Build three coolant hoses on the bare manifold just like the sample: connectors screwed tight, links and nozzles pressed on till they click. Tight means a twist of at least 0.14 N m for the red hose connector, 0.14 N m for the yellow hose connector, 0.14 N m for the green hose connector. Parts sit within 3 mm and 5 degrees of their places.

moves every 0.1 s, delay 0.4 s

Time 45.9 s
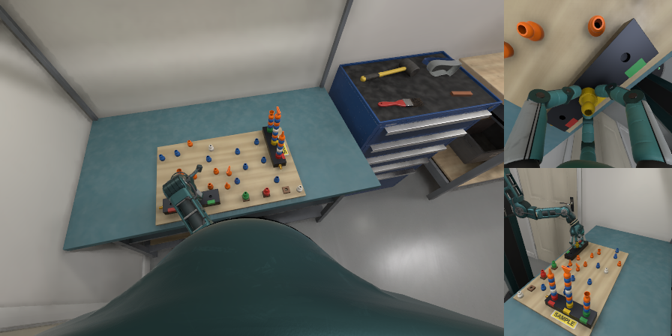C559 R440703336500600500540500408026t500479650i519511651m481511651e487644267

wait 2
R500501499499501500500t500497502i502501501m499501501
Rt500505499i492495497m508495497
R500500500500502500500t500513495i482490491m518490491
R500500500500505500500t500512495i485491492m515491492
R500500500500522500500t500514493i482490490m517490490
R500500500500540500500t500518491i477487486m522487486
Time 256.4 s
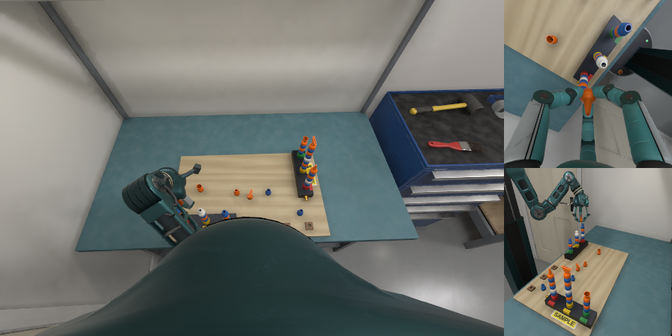C559 R442658313501600500518500402018t500483651i515509651m485509651e482643263

R500502501
hold
R500500500500499500500
hold
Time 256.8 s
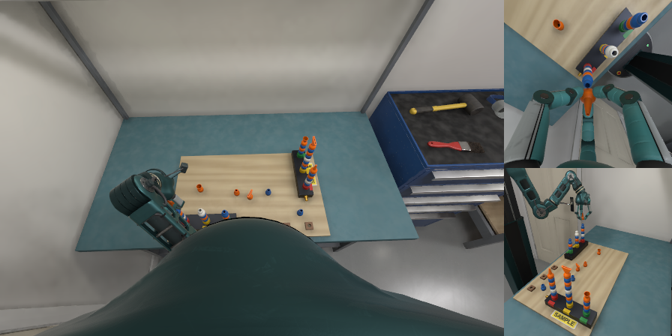C559 R438659312500600500523500403018t500483651i515509651m485509651e482643263

hold
hold
hold
R500511500
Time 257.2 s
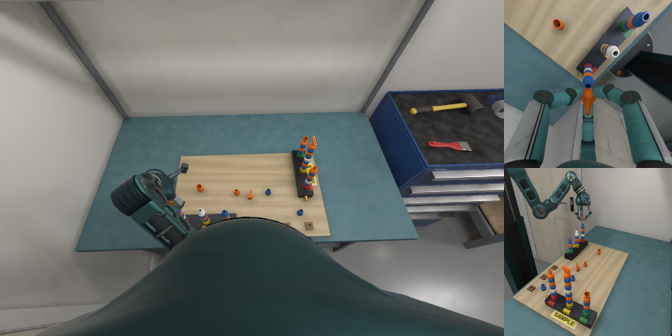C559 R438659313500600500523500403018t500483651i515509651m485509651e482643263

R500522500
R501523500
R500516500
R500512500
R500511500
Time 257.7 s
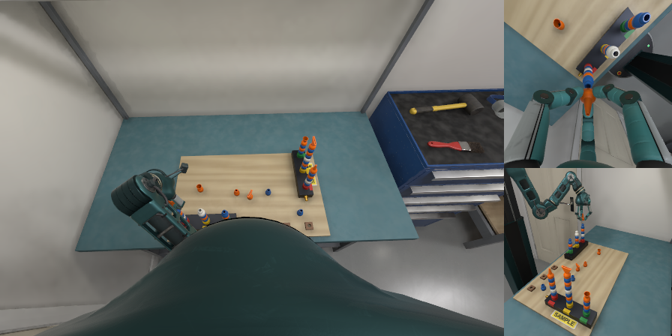C559 R438662313500600500523500403018t500483651i515509651m485509651e484644261

R501513500
R501515499499500499500
R502516498
hold
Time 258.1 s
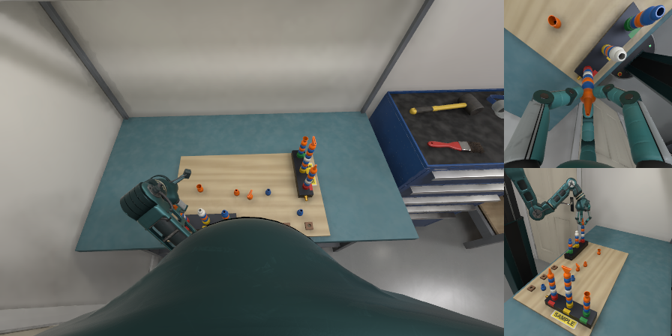C559 R438669313500600500523500403018t500483651i515509651m485509651e486645259

hold
hold
R501507500499500499500
R501501500
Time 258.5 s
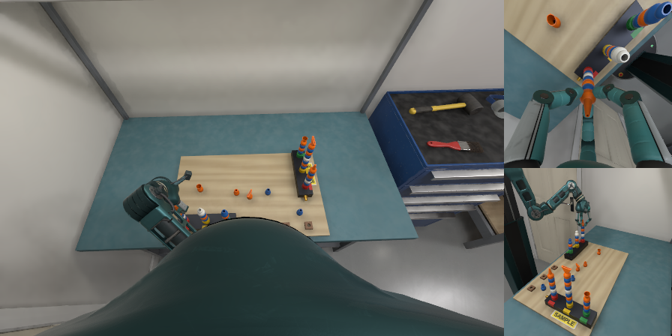C559 R438670314499600501523501403018t500483651i515508650m485509650e486645260

R500499500
R500498500
R500498500
hold
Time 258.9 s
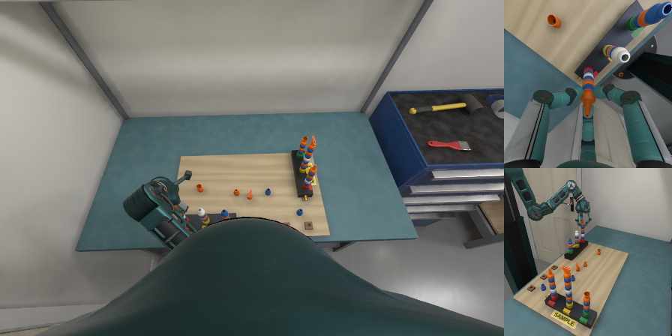C559 R438670313499600501523501403018t500483651i515508650m485509650e486645260

hold
R500500500t500515492i481489488m519489488
R500501500t500501500i499500500m501500500
Rt500499500i501500500m499500500
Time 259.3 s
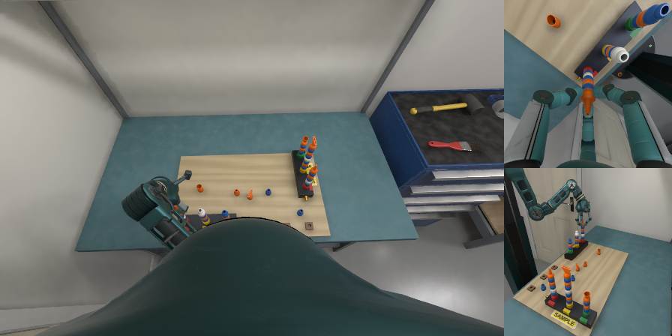C559 R439669312500600500523500403018t500483651i515508650m485509651e487645259

R501499500t500499500i501500500m499500500
R501491500t500498499i501500499m499500499
R500481500t500498499i501501499m499501499
R500470501t500490500i508505500m492505500
R501464502500501500500t500490501i510506501m491505501
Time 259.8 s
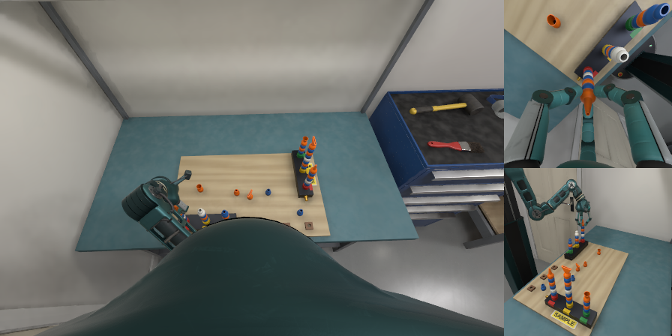C559 R438669313500600500523500403023t500480651i517510651m483510651e486645259

R502469507500502500500t500492502i508505502m492505502
R503480513500504500500
R506493523499506500500t500498501i502501501
R509503532499508500500
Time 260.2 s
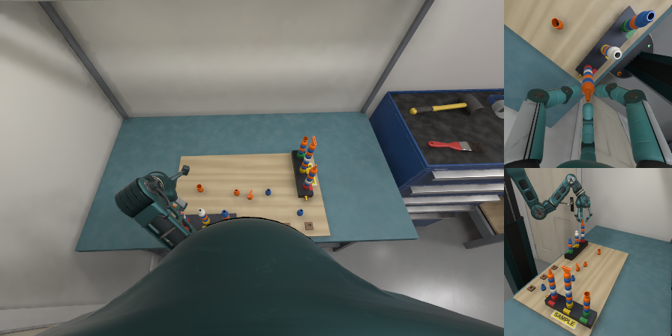C559 R439658313500600501523501403037t500472651i523513651m477513651e482643263

R512518540500509500500
R513532544501510500500
R511544542501509500500
R508550537501507500500
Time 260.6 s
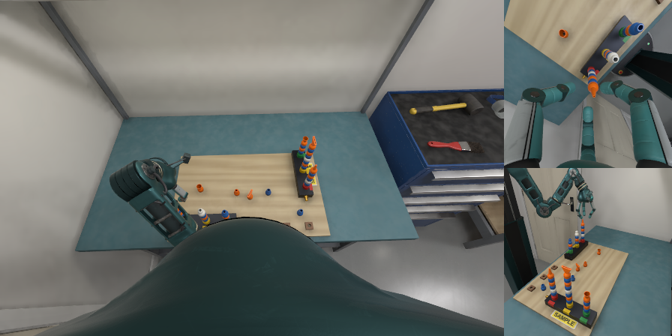C559 R441654322500600500515500401046t500469653i527515652m473516652e478641270

R505556531501505500500
R503558527501504500500
R501555523501503500500
R500548519501502500500
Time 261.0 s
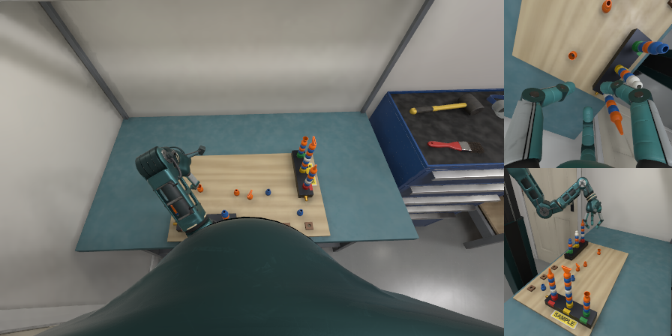C559 R445670338500600499503499400046t500468653i527516652m473516652e481641274

R500536513
R500525508502501501500
R500516503
R500510500
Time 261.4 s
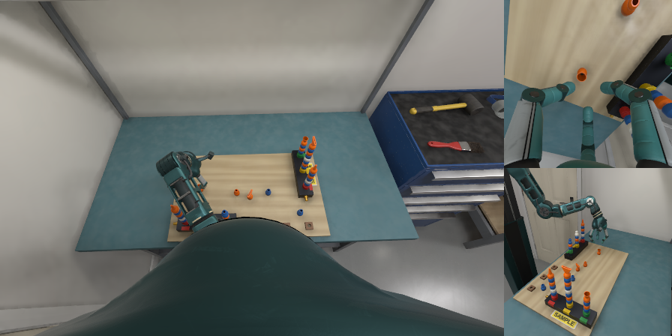C559 R446692348501600499498499400046t500468653i527516652m473516652e482640277

hold
hold
hold
R500518500t500503500i498499500m502499500
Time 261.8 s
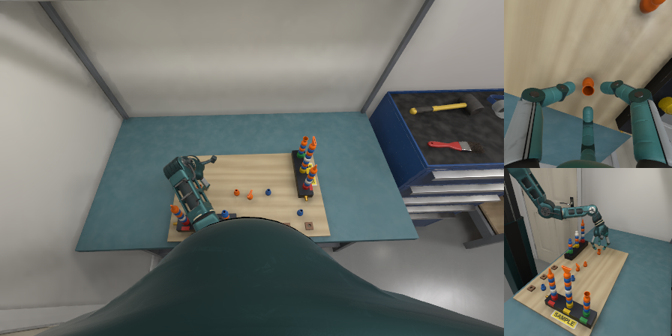C559 R446700351500600500497500400046t500468653i527516652m473516652e482639278

R500534500t500509500i493496500m507496500
R500532499t500513500i490494500m510494500
R500517500500500500500t500512500i490494500m511494500
R500506500t500504498i495497498m506497498
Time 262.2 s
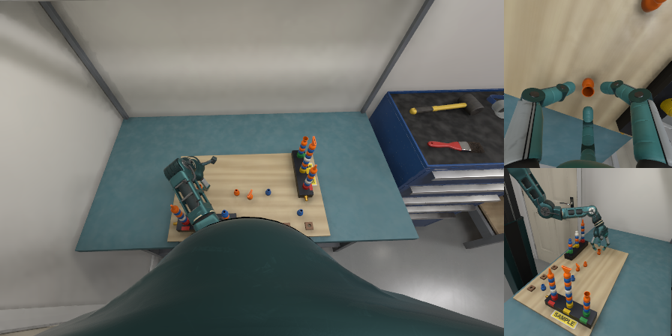C559 R446702351500600501497501400046t500469653i527515652m473516653e482639278

R501504499t500515493i482489490m518489490
Rt500525486i470483479m530483479
Rt500529483i465480473m534480473
Rt500529482i465480472m535480472
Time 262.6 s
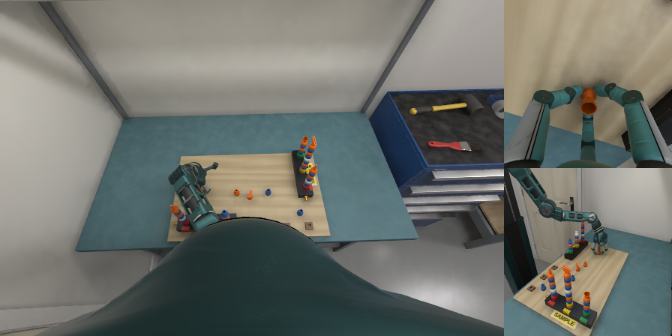C559 R446711351500600500497500400023t500481653i518510652m483510653e481638279

R500501499t500528482
R500494499i466480473m534480473
R501485499t500527483i467481474m533481474
R502474499
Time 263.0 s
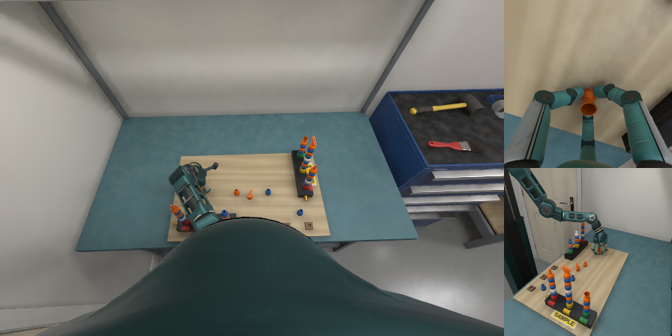C559 R446711351500600501497501400018t500484651i515509651m485509651e481638279

R504468497500501500500
R513462491500502500500
R524459484499504500500
R533460476499505500500
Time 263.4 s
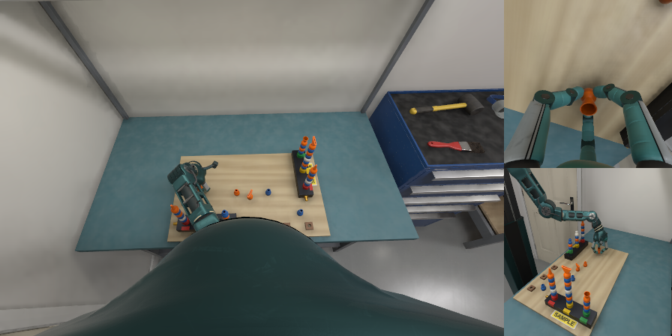C559 R447705350500600500497500400018t500484651i516509651m485509651e482639278

R537463471499506500500
R538468466499507499500
R538471462499507499500
R534473459499505499500
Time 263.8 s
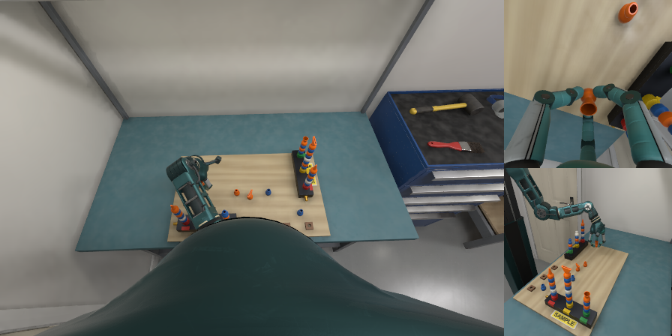C559 R455689345499600501492501400018t500484651i516509651m485509651e488643271

R531474457499504499500
R525475459
R519479464
R511487475
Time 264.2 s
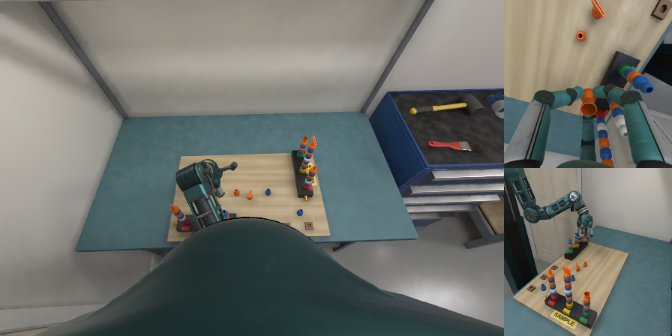C559 R470677330499600501484501401018t500484651i516509651m485509651e495646259

R505496487
R502503495
R501505499
R500504500
